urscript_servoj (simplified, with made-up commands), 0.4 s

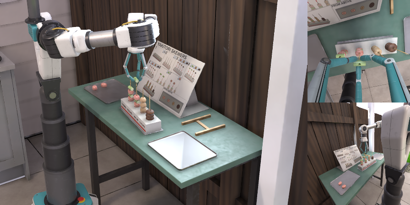R joints 107 45 -107 115 -81 80 11, 413 -119 206, 0 0 -100, -56 -83 0, 15, tips 0 -11 198, 11 5 198, -16 9 199. Torso joints 468. Base. Camera -357 -2137 1156, 35 82 -45, 92 -40 -1
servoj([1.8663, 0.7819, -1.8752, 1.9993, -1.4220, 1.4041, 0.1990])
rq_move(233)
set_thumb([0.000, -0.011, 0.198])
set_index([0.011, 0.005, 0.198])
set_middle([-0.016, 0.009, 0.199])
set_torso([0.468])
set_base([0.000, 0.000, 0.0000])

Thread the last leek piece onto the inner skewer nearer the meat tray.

servoj([1.7861, 0.7684, -1.9164, 1.9938, -1.5134, 1.3327, 0.2235])
rq_move(255)
set_thumb([0.000, -0.010, 0.198])
set_index([0.007, 0.007, 0.198])
set_middle([-0.005, 0.003, 0.195])
set_torso([0.467])
set_base([0.000, 0.000, 0.0001])
